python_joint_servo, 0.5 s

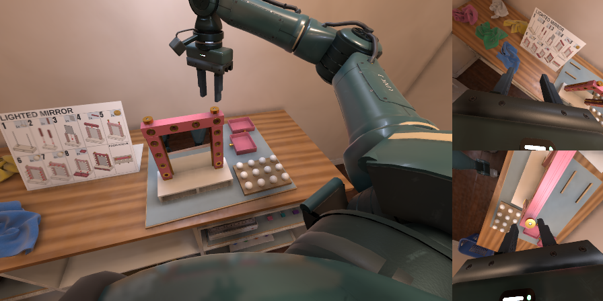R joints 102 48 -83 85 97 -104 106, 508 -281 375, 1 3 -100, 93 37 2, 40. L joints 86 57 -44 123 69 -108 56, 460 272 491, 70 6 -71, 9 -100 0, 54. Torso joints 438. Base. Head -35 44. Camera 96 -47 609, 59 -41 -70, -57 -82 0
right.servo_j([1.772, 0.845, -1.457, 1.481, 1.700, -1.820, 1.855])
right.gripper.move(0.040)
left.servo_j([1.503, 0.996, -0.761, 2.152, 1.200, -1.883, 0.984])
left.gripper.move(0.054)
torso.move(0.438)
base.move(0.000, 0.000, 0.000)
head.move(-0.611, 0.769)

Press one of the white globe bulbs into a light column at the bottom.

right.servo_j([1.800, 0.849, -1.462, 1.554, 1.751, -1.810, 1.308])
